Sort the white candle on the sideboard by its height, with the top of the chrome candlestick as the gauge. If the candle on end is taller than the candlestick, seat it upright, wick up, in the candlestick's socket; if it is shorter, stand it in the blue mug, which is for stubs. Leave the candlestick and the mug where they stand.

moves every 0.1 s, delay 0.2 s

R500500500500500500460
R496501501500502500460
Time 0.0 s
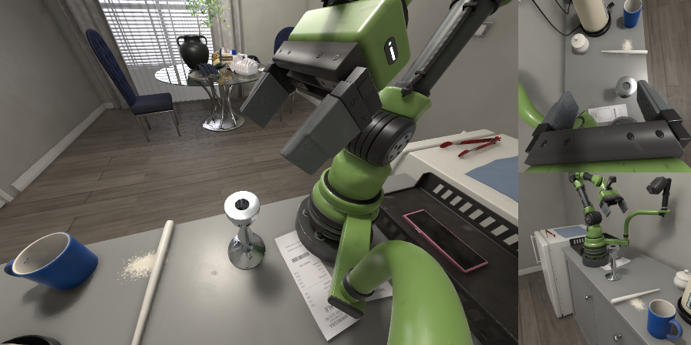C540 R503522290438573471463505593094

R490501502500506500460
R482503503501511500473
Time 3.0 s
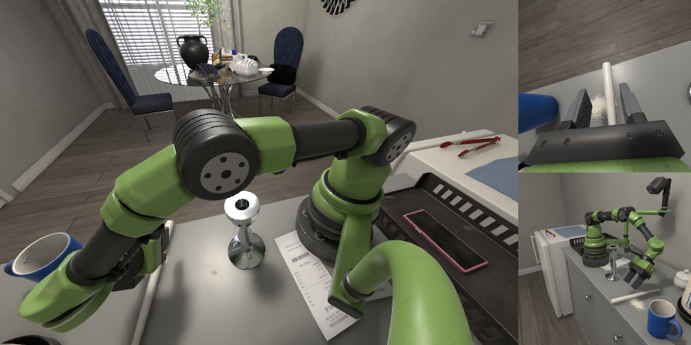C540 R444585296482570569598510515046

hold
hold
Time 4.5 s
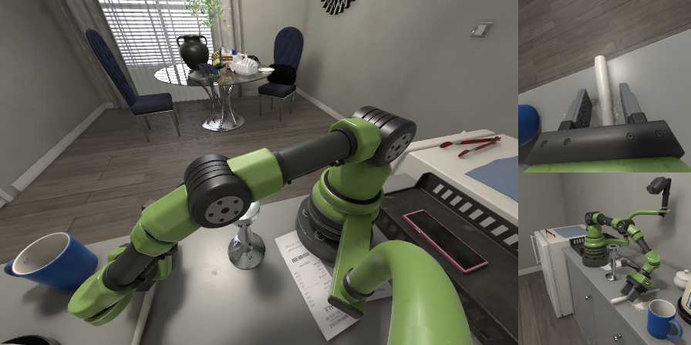C540 R444599299484570569599510513046

R500500500500500500460
R500500500500500500479
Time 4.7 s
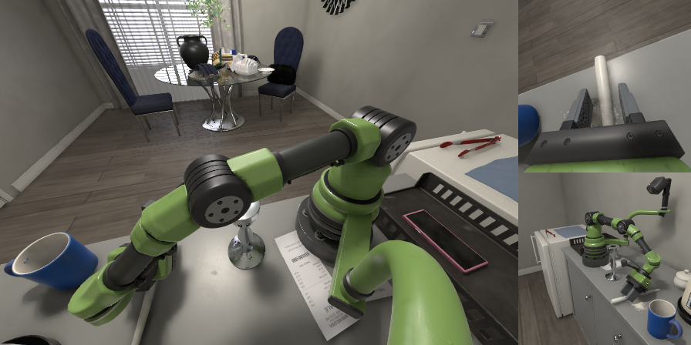C540 R444599299484570569599510513032

R500498500499500500500
R500491500496501500500
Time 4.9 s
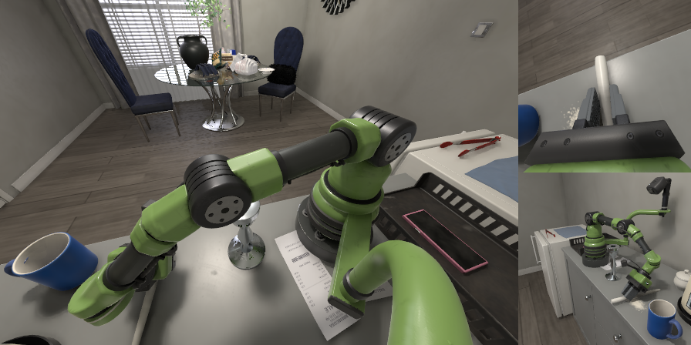C540 R444599299484570569599510513019

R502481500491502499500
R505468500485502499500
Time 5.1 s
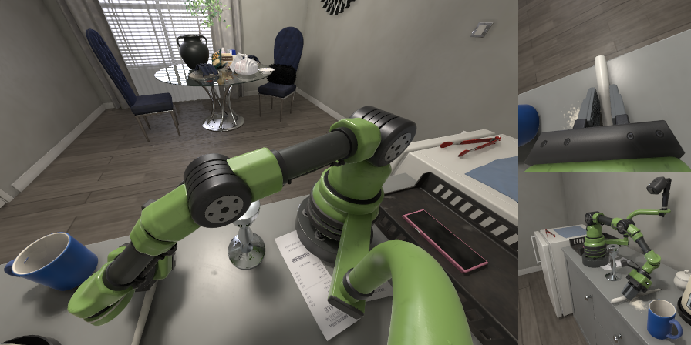C540 R444598299484571569599510513018

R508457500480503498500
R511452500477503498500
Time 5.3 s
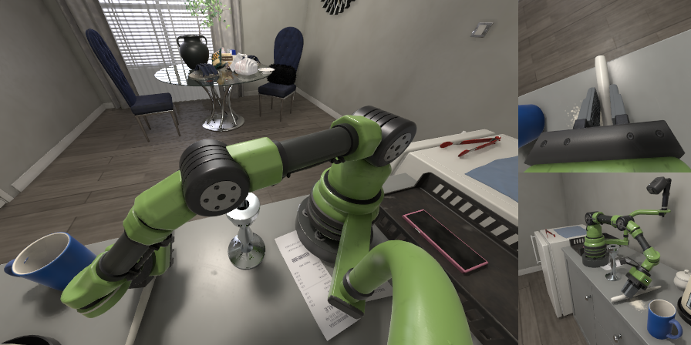C540 R444595299485574565599510511019

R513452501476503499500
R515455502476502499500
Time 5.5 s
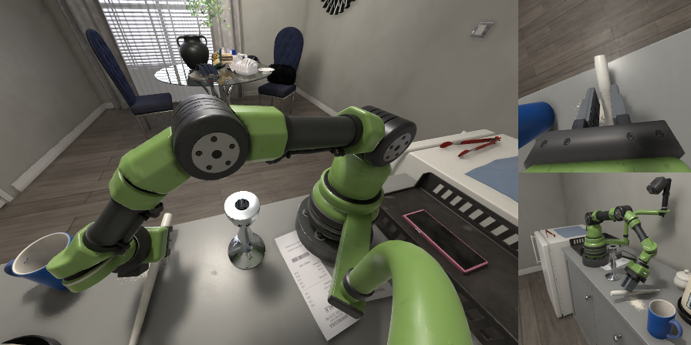C540 R445587299487582555599510508020

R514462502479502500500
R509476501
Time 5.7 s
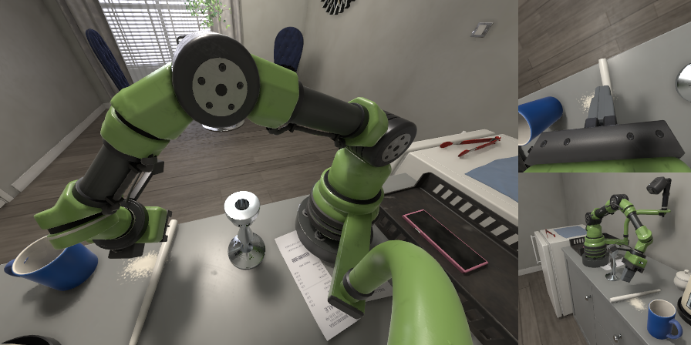C540 R448579299488589543599511505000

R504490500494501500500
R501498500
